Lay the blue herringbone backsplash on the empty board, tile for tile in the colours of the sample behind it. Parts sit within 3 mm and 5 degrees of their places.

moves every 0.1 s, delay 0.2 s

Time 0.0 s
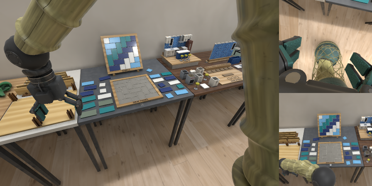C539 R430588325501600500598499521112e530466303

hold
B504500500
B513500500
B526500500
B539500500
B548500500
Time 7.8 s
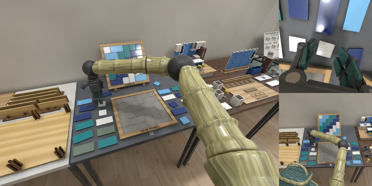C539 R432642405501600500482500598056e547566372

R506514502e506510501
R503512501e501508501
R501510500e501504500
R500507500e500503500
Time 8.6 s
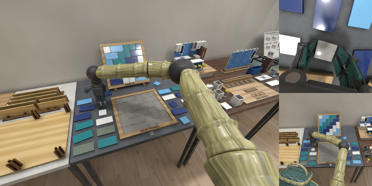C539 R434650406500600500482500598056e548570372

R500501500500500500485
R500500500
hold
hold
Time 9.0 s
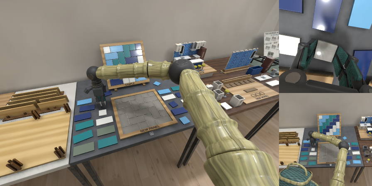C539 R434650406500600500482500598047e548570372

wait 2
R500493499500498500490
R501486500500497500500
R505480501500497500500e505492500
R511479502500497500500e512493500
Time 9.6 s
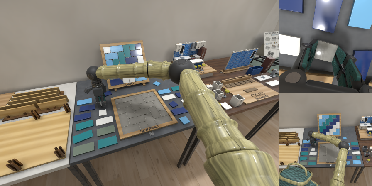C539 R434648406500600500480500598047e549569372

R520481504500497500500e519492500
R528485505500497500500e526490499
R536494507499497500500e531496499
R540501508499497499500e534500498
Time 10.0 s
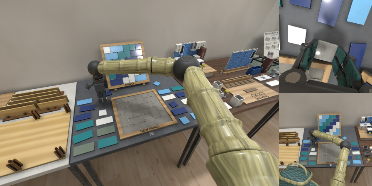C539 R441640408500600501476499597047e557565372

R538505508500497499500e531503498
R531506506500497500500
R521505504500497500500
R514503502500497500500
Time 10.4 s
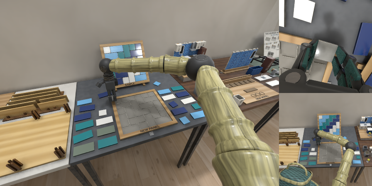C539 R457641411500600500471500596047e571566371

R507502501500498499500
hold
hold
hold
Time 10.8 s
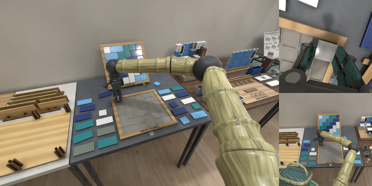C539 R462642412500600500468500595047e574566371

R500505500
R500511500
R500512500e499509501
R500507500500500501510
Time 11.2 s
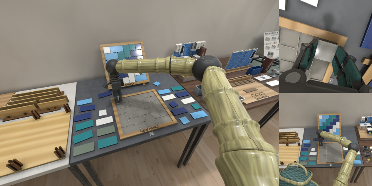C539 R462644412500600500468500595047e574567371

R500503500500500501509
hold
hold
hold
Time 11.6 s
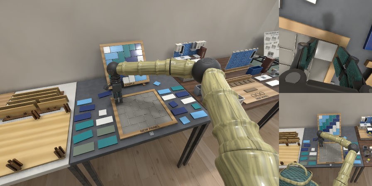C539 R462646412500600500468500595057e574568371

hold
hold
hold
hold
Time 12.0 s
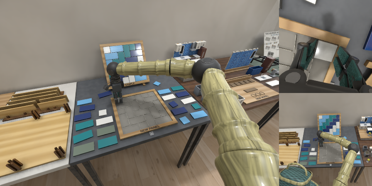C539 R462646412500600500468500595056e574568371

R500495500
R501491499
R506487497
R512486495500499500500
R523487491e524494495
R533490487500499500500e535496492
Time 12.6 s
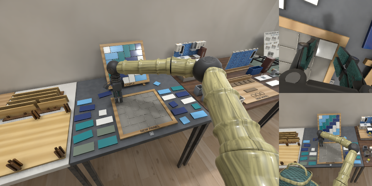C539 R464642412500600500468500595056e577565370

R542494484e542496489
R546497482499499499500e546497486
R549499480499499499500e547499484
R550500480e549499481
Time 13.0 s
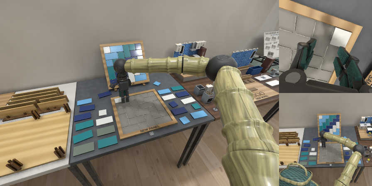C539 R479639406500600501466499594056e595563366

R550500480500499500500e550501478
R549500480e548500476
R550500480e547502474
R550499480499499499500e546502472
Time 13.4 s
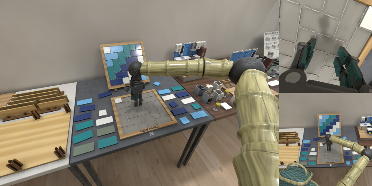C539 R501639398499600501465499594056e616563356

R550500480e544501470
R550500480499499500500e544503467
R549500480e543506465
R549500481499499499500e542506463
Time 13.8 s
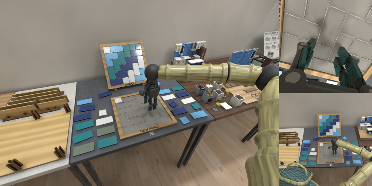C539 R522639389500600501464499593056e637564343

R549500481e539507462
R549500481
R549502481500499500500
R547506481
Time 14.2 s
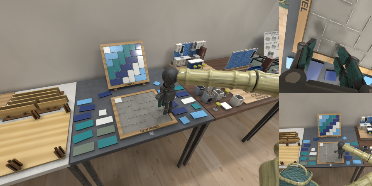C539 R544639381500600500463500593056e654568326

R542508483500499499500
R534509486
R523508490499499499500
R515506494
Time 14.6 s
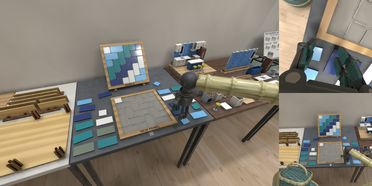C539 R563642374500600501461499592056e667571309

R507503497
hold
hold
hold
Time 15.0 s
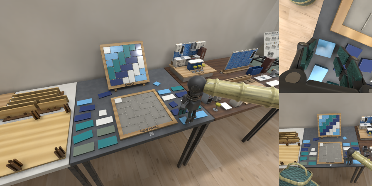C539 R569644372500600500461500592056e669573305

hold
hold
hold
R499499500
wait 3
R500508500
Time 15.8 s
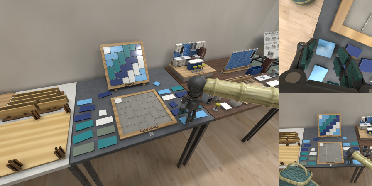C539 R569644372500600500461500592056e669572305

R501515500500499500500
R501515500e501508500
R500510500e500506500
R500505500
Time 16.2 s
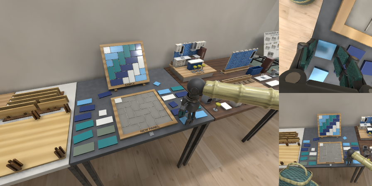C539 R570649372500600500460500592056e669574305

hold
hold
R499500499500500500485
hold
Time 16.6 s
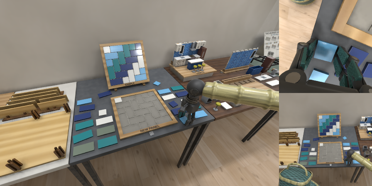C539 R570649372500600500460500592056e669574305

hold
hold
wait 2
R500494500500501500490
R499487500500502500500
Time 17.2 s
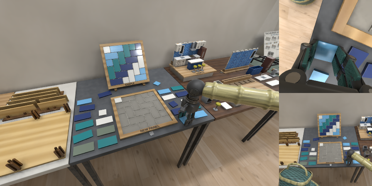C539 R570650372500600500460500592047e669574305

R493482502500502500500
R486480505500502500500
R477482510
R468485514500502500500
